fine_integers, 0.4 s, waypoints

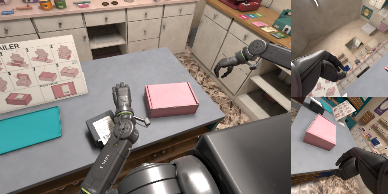R 555 -325 137, 0 0 -100, 56 83 0, 10, tips 13 28 104, 18 51 105, 3 51 105, -10 52 102, -23 53 91. L 513 178 185, 82 -8 -56, -56 5 -83, 10, tips 13 -28 105, 18 -51 106, 3 -51 105, -10 -51 103, -23 -53 91. Base. Camera 43 251 685, 63 -22 -75, -27 -96 5
55507,-32530,13710,9152,30036,-61,995,1256,2799,10398,1763,5056,10504,328,5052,10498,-1010,5168,10215,-2320,5274,9149,51254,17778,18523,-15627,17239,-9177,1029,1288,-2790,10493,1813,-5091,10571,329,-5068,10544,-1022,-5099,10254,-2298,-5261,9144,0,0,0

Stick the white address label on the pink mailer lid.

55571,-32639,13624,9165,30030,-45,1005,1261,2782,10402,1756,5048,10492,328,5064,10504,-1011,5165,10218,-2284,5322,9143,51335,17635,18506,-15625,17242,-9157,1055,1296,-2788,10495,1814,-5091,10573,305,-5024,10501,-1023,-5100,10257,-2297,-5262,9146,-4793,-6162,2197
